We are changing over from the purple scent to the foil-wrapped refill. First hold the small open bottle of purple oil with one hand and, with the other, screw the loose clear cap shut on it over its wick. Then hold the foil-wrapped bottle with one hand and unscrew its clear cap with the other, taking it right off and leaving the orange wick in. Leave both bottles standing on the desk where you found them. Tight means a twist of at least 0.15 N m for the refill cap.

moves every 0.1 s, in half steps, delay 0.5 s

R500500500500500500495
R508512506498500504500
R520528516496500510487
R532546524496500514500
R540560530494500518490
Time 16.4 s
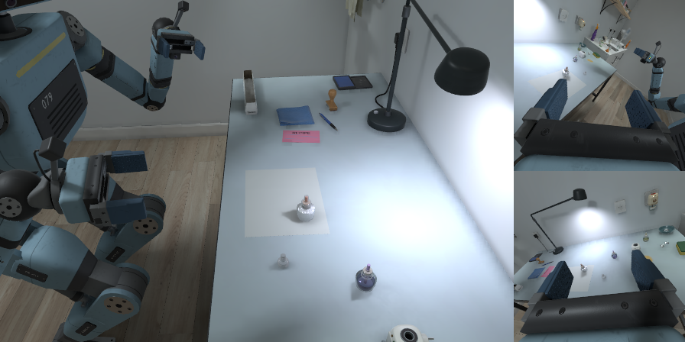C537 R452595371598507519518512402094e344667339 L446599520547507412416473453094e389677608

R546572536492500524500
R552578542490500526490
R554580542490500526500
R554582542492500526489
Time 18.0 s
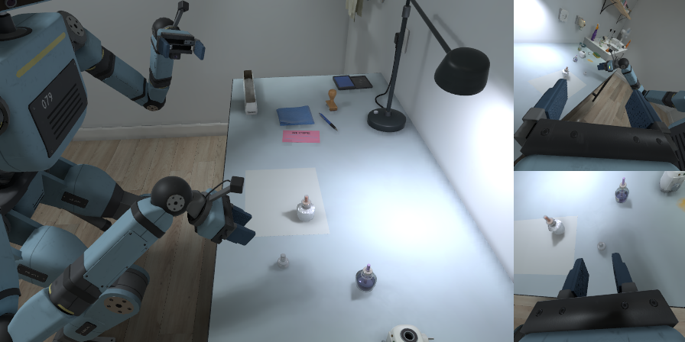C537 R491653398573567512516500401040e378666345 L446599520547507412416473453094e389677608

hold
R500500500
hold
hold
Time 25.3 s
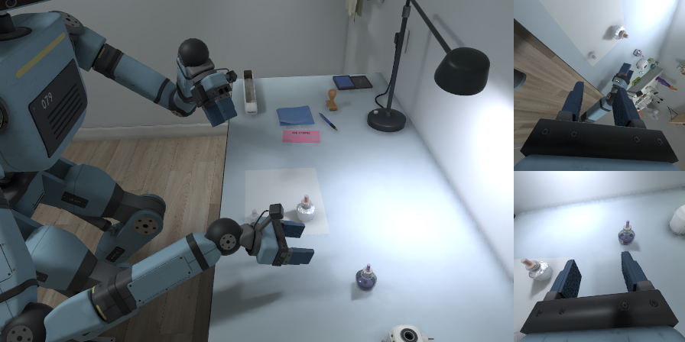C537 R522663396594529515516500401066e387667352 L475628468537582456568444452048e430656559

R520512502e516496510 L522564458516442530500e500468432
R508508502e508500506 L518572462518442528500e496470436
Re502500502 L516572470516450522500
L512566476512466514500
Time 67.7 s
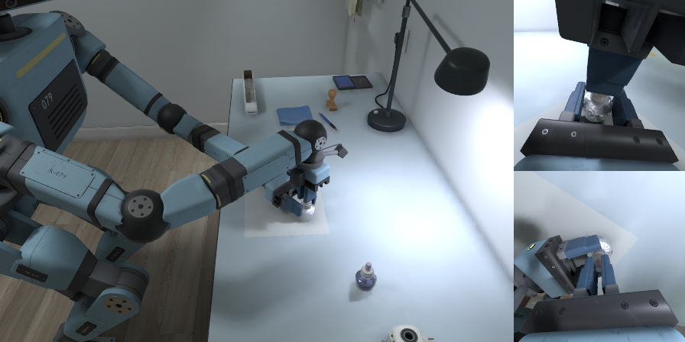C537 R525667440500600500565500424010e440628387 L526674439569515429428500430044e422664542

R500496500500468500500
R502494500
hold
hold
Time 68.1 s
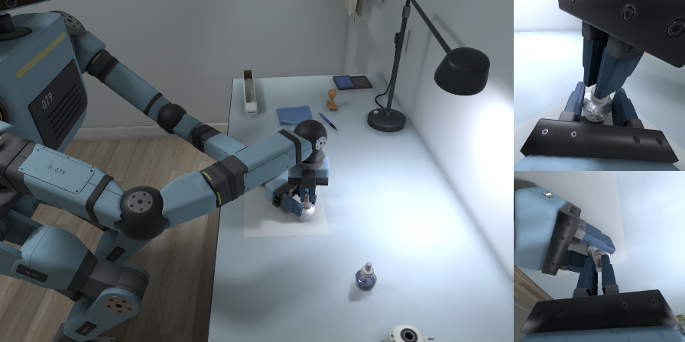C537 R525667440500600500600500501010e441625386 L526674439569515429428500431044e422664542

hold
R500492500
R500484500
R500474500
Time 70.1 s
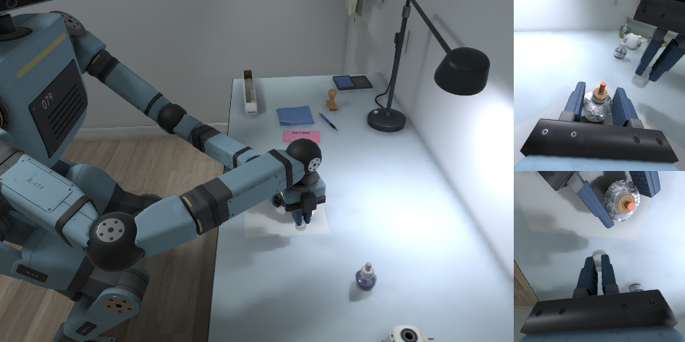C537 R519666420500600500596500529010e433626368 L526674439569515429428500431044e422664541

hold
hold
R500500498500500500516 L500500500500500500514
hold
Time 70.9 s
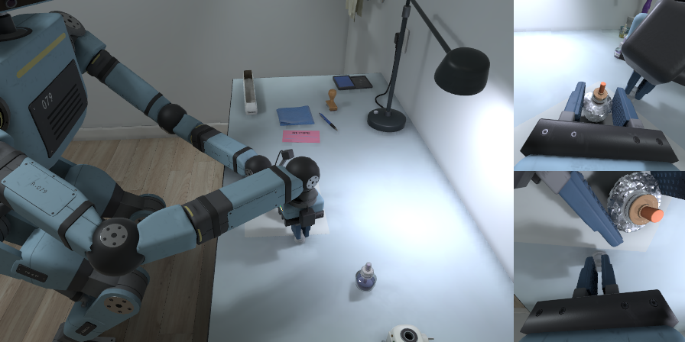C537 R519678420500600500596500529010e433630369 L526674439569515429428500431044e422664542

R500456500500500500506 L474488528
R498434498 L464472538
R494424496500500498505 L458458546
R484426486500500488500 L458448550502502502500
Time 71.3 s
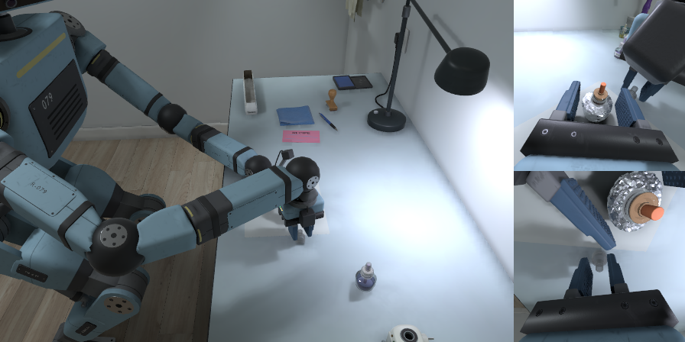C537 R519678420500600500596500529026e432630369 L526674439569515429428500431058e422664542

R474436474500500476506e464490438 L460444556508504506503
R466444462500500464500e444498420 L464448556518510512500e522482582
R460452454500500456506 L466452560526518520500e548452596
R456454450500500454500 L466452566532522524500
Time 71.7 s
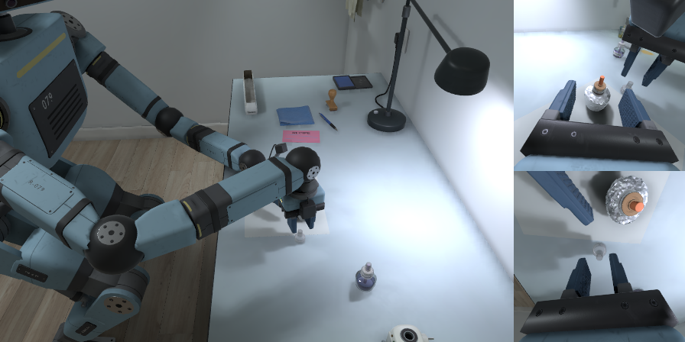C537 R519671420500600500596500529032e433626367 L522672443569516429428500430070e417670547

R454454450502500454505 L466452568532522522500
R456458454502498458500 L470454562528518520500
R462462460500498464500 L474462554526516520500
R472472470500500472500 L480470542520514516500
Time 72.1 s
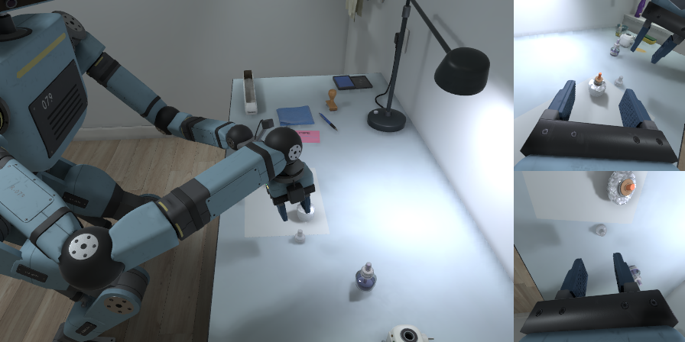C537 R514654414518598500594483529043e426623355 L511659457565524428426501433073e415673561

R480480478500500480500 L488478532514510510500
R490490488500500490500 L494488518508506506500
R498498496500500498503
R500502500500500500500
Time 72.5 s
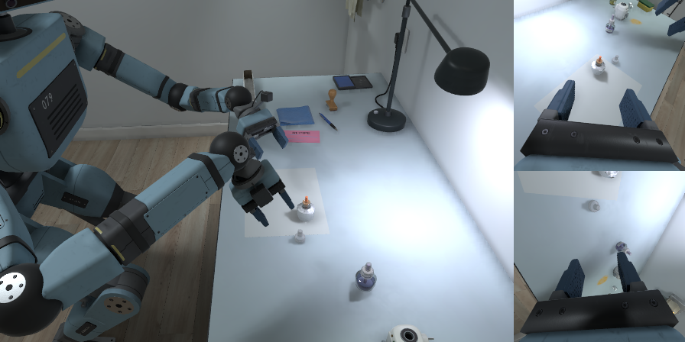C537 R504644403551586501582451529054e407621336 L504649471549550428417502445073e424660579

hold
hold
R500500500
L500500500
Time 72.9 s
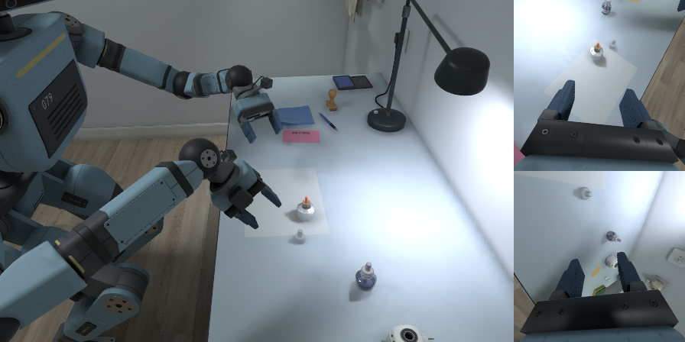C537 R499639398564577501573438529054e398619329 L500644478539561431413500451073e428654585

hold
hold
hold
hold
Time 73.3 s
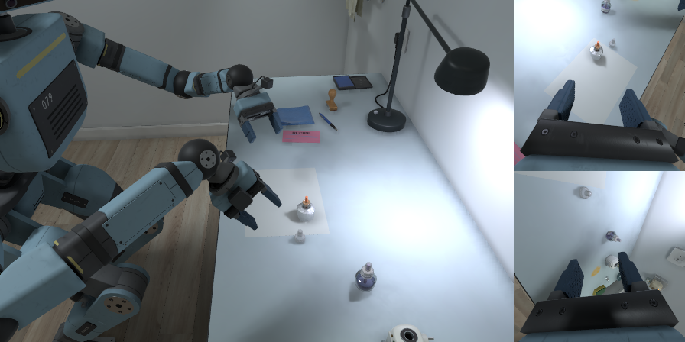C537 R499639398564576501573438529057e398619329 L501644478538562431413500452073e428653585

hold
hold
hold
hold
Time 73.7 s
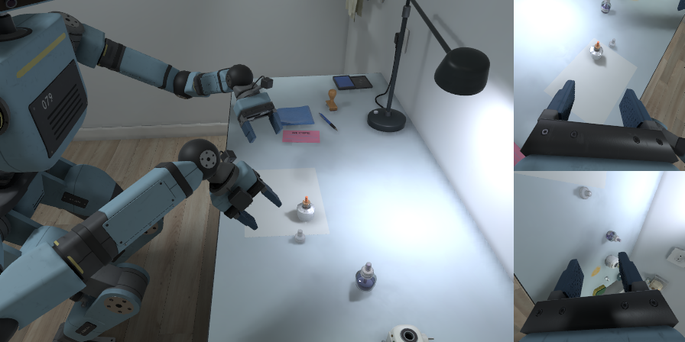C537 R499639398564577501573438529057e398619329 L501644478538562431413500452073e428653585

hold
hold
hold
hold
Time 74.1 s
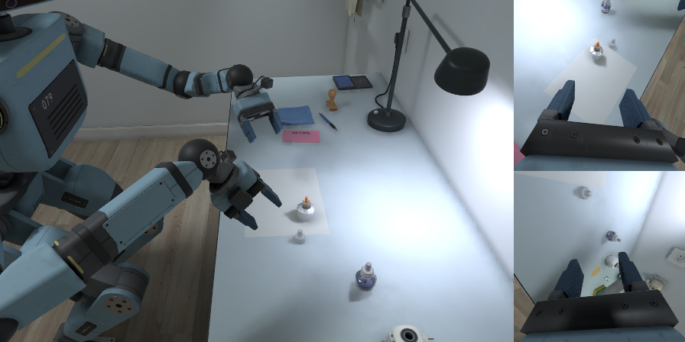C537 R499639398564577501573438529057e398619329 L501644478538562431413500452073e428653585

done
